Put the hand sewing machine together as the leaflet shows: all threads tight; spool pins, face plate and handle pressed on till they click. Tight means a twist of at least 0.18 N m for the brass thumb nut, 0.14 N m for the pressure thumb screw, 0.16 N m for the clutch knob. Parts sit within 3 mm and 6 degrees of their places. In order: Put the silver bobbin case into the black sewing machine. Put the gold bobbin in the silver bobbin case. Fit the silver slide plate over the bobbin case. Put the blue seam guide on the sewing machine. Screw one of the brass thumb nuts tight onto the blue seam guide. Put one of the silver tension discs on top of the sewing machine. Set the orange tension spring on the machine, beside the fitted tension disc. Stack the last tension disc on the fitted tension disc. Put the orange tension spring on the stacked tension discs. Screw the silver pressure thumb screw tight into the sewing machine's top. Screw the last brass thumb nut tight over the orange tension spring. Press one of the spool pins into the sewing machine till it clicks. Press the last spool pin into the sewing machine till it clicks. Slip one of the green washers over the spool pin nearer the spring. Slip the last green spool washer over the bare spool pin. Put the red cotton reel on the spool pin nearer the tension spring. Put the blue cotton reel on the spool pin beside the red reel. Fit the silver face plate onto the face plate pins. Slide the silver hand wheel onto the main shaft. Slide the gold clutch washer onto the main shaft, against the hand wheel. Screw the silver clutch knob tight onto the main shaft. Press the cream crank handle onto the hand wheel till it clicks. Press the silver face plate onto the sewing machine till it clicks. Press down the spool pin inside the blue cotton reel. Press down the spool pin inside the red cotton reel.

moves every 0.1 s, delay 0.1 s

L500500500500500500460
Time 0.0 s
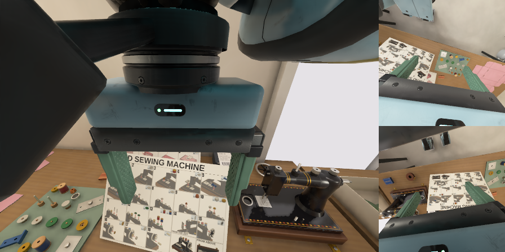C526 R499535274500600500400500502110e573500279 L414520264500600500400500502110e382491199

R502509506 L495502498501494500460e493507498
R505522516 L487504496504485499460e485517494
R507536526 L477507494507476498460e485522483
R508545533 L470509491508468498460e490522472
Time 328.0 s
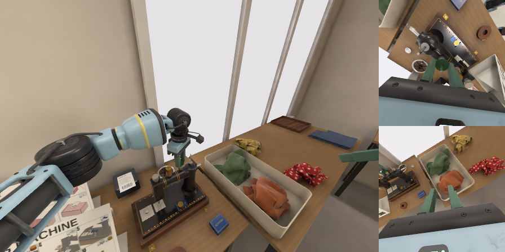C526 R605555314485573566597500522030e648553220 L492604356499600500453500412030e432554308

hold
hold
L500492500
L500483500
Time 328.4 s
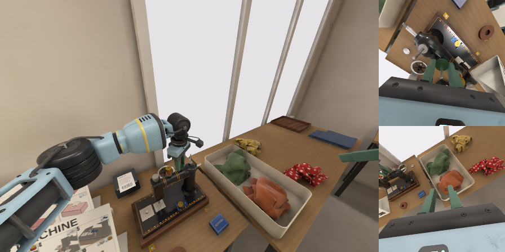C526 R605555314485573566597500522030e648553220 L492606356499600500453500412030e432554308

L501479500
L501481499
L500481500
L500483500
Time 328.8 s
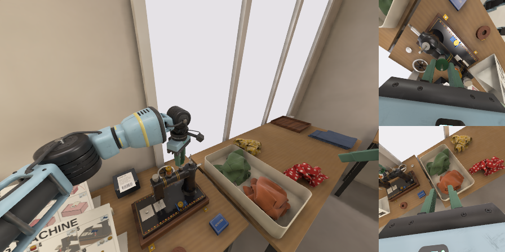C526 R605555314485573566597500522030e648553220 L493598356499600501453500412030e432550309

L500490500
hold
hold
hold
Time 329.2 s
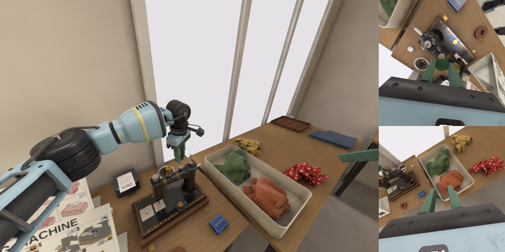C526 R605555314485573566597500522030e648553220 L492593356499600501453500412030e433548308

hold
L500501500
L500503500
L500506500
L500514500
L500522500
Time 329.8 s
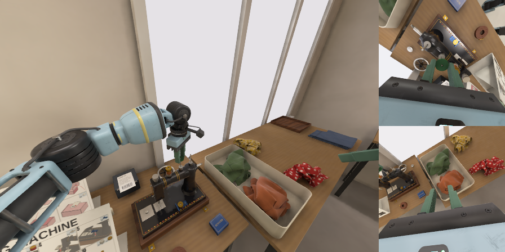C526 R605555314485573566597500522030e648553220 L493597356499600501453500412030e432550309

L500526500
L499523500
L500513501
L500504500
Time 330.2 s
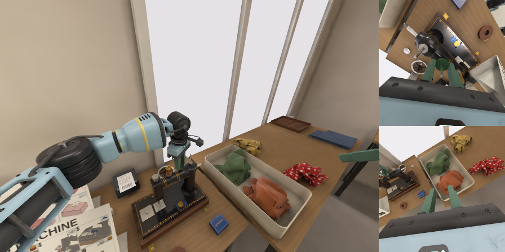C526 R605555314485573566597500522030e648553220 L492606356499600500453500412030e432554308

hold
L500500500
L500500500500500500510
L500500500500500500507
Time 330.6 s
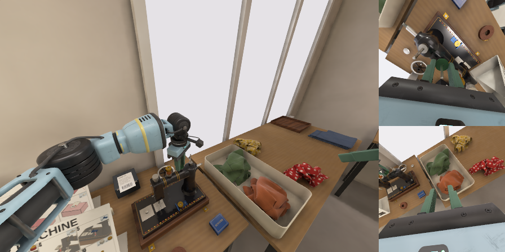C526 R605555314485573566597500522030e648553220 L492606356499600501453500412030e432554309

hold
hold
L500498500
L500489500
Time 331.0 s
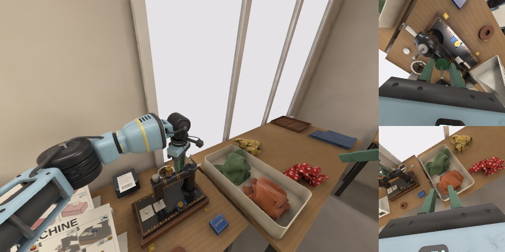C526 R605555314485573566597500522030e648553220 L492606356499600501453500412037e432554308

L500479500
L501474500
L500474499
L494475496500498500500
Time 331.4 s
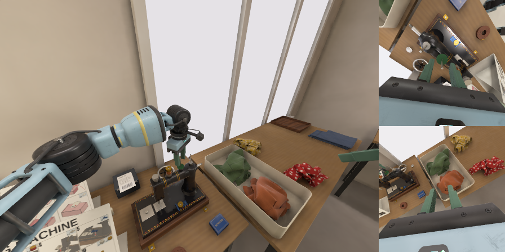C526 R605555314485573566597500522030e648553220 L492595356499600501453500412037e432549308

L486477492500495500500
L472480483500491500500
L459483474500488500508
L451486467500486500500
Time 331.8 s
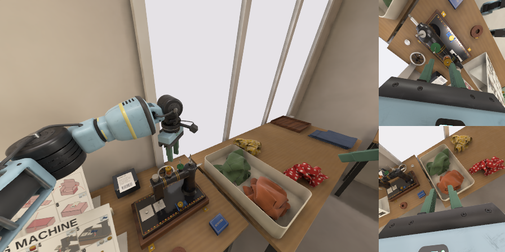C526 R605555314485573566597500522030e647553219 L483587351499600501462501408037e424546307

L450488463499485500500
L450491462499485500500
L450492461499485500500
L451494459499486500500e449498466
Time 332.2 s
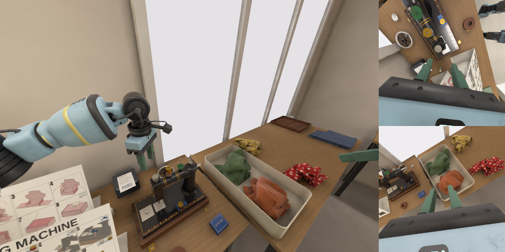C526 R605555314484573566597500522030e648553220 L459582333499600501486501401045e393545295

L452495458499486500500e451498461
L452495458499485500500
L453496457499485500500
L454498456499486500500
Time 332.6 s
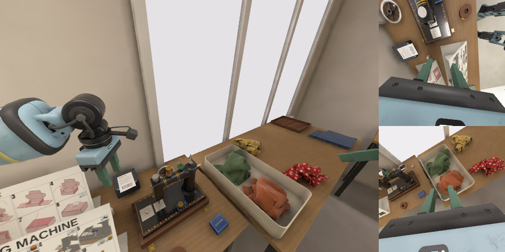C526 R605555314485573566597500522030e648553220 L438579315500600501508501400045e373545277

L454499455499486500500
L455501454499486500500
L456502454499486499500
L456504453499486500500
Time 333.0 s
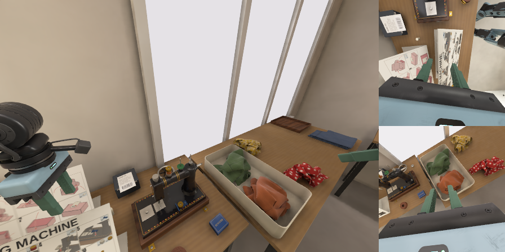C526 R605555314485573566597500522030e648553220 L418580295500600501529501404045e358548250

L456505453499487500500
L456507453499487500500
L457509454499487500500e502513419
L459512455500487500500e512511418
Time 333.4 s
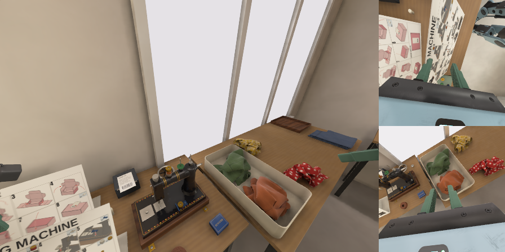C526 R605555314485573566597500522030e648553220 L400582277501600500546500411045e355551224

L459515455500487500500e523497415
L458517455499487501500e533483419
L457519456499486501500e537487430
L458523458500487501500e537499445
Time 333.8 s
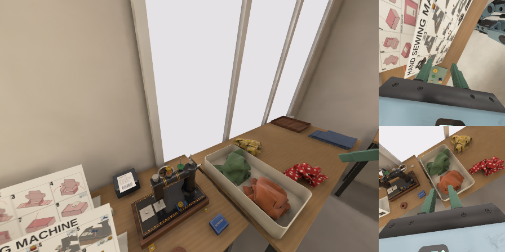C526 R605555314485573566597500522030e648553220 L382589257501600500562499422045e364550187

L458526460500487501500e535506455
L459530462500487501500e530507467
L460532464500487501500e525508475
L460535467500487501500e519510483
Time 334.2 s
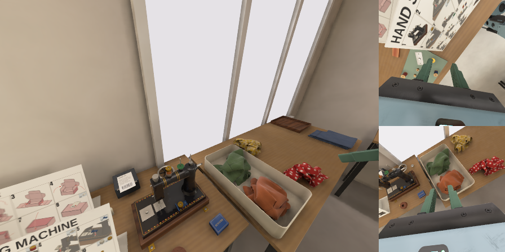C526 R605555314485573566597500522030e648553220 L364601240501600501577500436045e379551166

L460539470500487500500e512505491
L460542473500487500500e505501496
L461543475500488501500e498503501
L463546479499488501500e490494508
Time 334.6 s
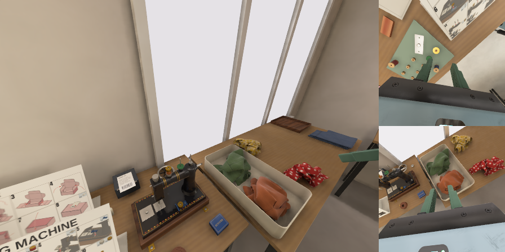C526 R605555314485573566597500522030e648553220 L344622226501600500589500454045e385554161

L465548483500487501500e481483517
L467551487500487501500e474480526
L472551490500488501500e473492528
L481543494500490501500e481507521
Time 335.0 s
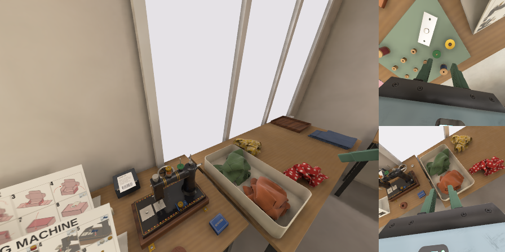C526 R605555314485573566597500522030e648553220 L330644219500600500596499471045e375548170

L490531498500493500500
L496516501
L499505502500499501500
hold
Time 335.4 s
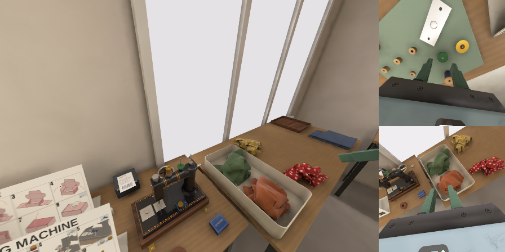C526 R605555314485573566597500522030e648553220 L327652218500600500598500478045e372552174

hold
L502509501
L503519502
L502522502
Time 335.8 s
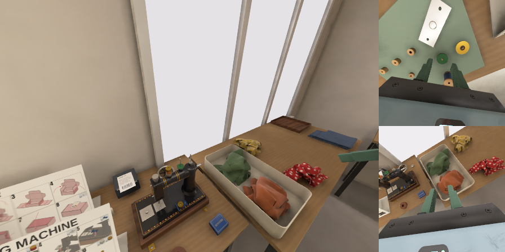C526 R605555314485573566597500522030e647553220 L328656219500600500597500478045e371554175

L500519500
L500512500e499510502
L500505500e501506499
hold
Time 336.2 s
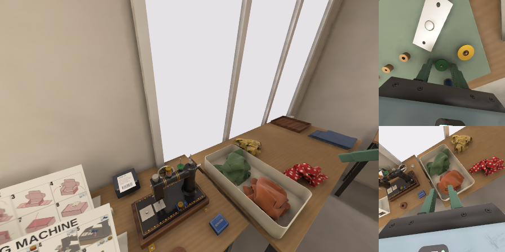C526 R605555314485573566597500522030e648553220 L328662219500600500597500478045e370557177

hold
L500500500500500500482
hold
hold
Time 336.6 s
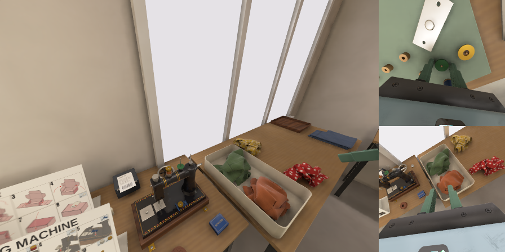C526 R605555314485573566597500522030e648553220 L328662219500600500597500478030e370557177

hold
hold
L500500500500500500496
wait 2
L501490500
L502479499
L506468499
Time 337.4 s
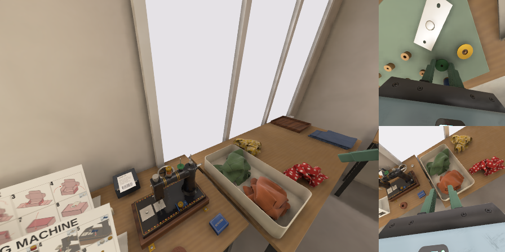C526 R605555314485573566597500522030e648553220 L329658219500600500598500478030e371554175

L510460501500501500500e513478485
L517452504500502499500
L523447509500502499500e514459491
L529446515500503499500e514457495
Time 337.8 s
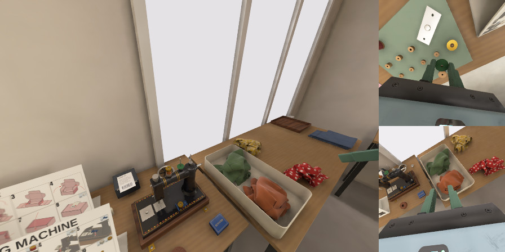C526 R605555314485573566597500522030e648553220 L336637220500600500597500476030e377540169

L533449521500503499500e515466495
L535453525500504499500e513475496
L536456528500505499500e509480498
L538460531501507499500e505485501
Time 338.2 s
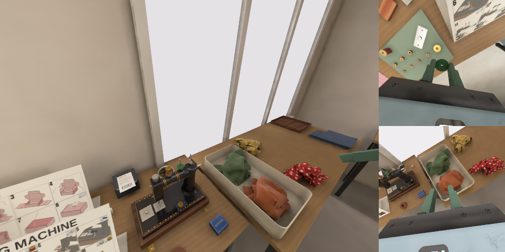C526 R605555314485573566597500522030e647553220 L351615230500600500595500470030e383528168

L539463534501508499500e499494503
L541466536500510499500e493498508
L542468538500511499500e487497515
L542471539500512499500e481497523
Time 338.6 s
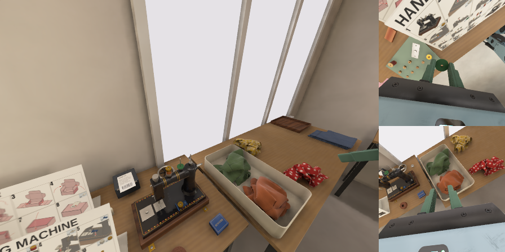C526 R605555314485573566597500522030e648553220 L366602243500600500591500458030e382526170

L542474540500514498500
L543476542500516498500
L544478543501517499500
L545481543501518499500
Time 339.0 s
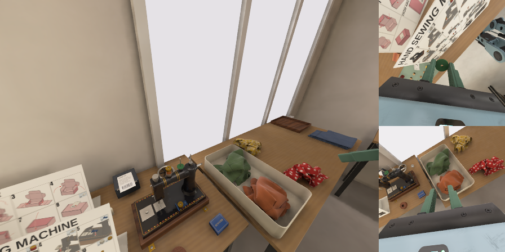C526 R605555314485573566597500522030e648553220 L387589263501600500577499436030e368525188

L544483542500518499500e465524569
L537487536500516499500e471531567
L529491530501513499500
L526492526501511499500
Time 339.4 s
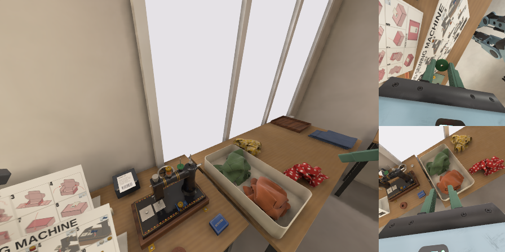C526 R605555314485573566597500522030e648553219 L403583278501600500560499420030e357537216

L526493524500511499500
L525494524500512499500e503550569
L524495524500512500500e511538564
L525495524500512501500e515521557
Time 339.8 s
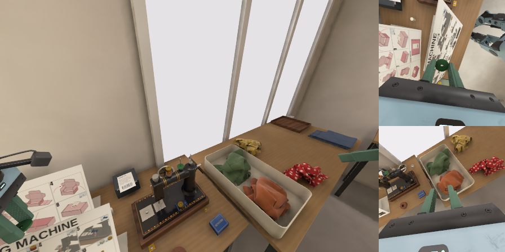C526 R605555314485573566597500522030e648553220 L413580287502600500546499411030e356553239

L530495528500514500500e519507554
L535494533500516500500e523498554
L539494538501518500500e527491552
L543496541501520500500e530484548
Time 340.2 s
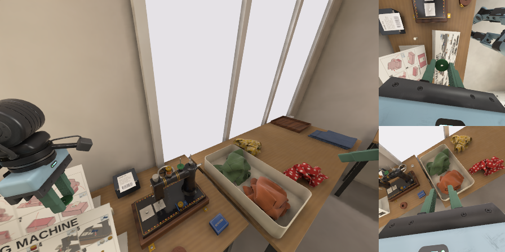C526 R605555314485573566598500522030e648553220 L429577303501600500522499402030e368557270

L545497542501521499500e532477543
L546498543501521499500e534471538
L547500543501520499500e537468534
L547500543501519500500e541470531
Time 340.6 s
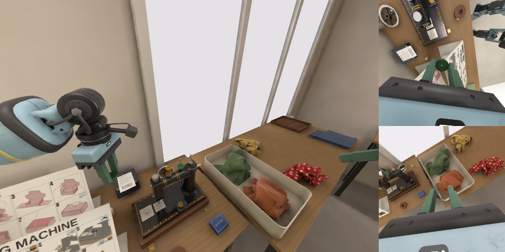C526 R605555314485573566598500522030e648553220 L450576321500600499490499401030e384545288

L547503543501519500500e545483531
L548505543501518499500e549495530
L548508542501517499500e551501527
L548509540502517499500e554502522
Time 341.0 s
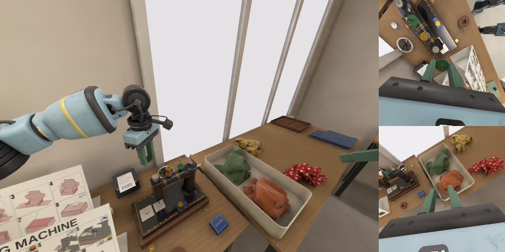C526 R605555314485573566598500522030e648553219 L468577337499600499466499406030e400540298

L549513539501517499500
L549515538501516499500
L547521535500514499500
L544522531501513499500
